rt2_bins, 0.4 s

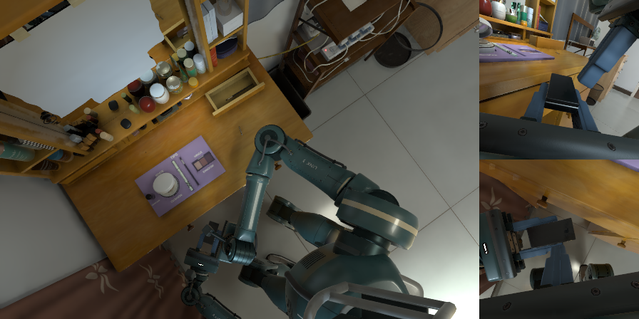R 352 12 33, 31 4 -95, 13 -99 0, 0. L 383 22 -2, 13 -99 -2, -99 -13 1, 33. Base. Camera 358 -130 1097, 4 -10 -99, -91 -43 1

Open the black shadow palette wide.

0 128 128 128 128 128 128 255 135 127 128 128 128 128 255 128 128 128
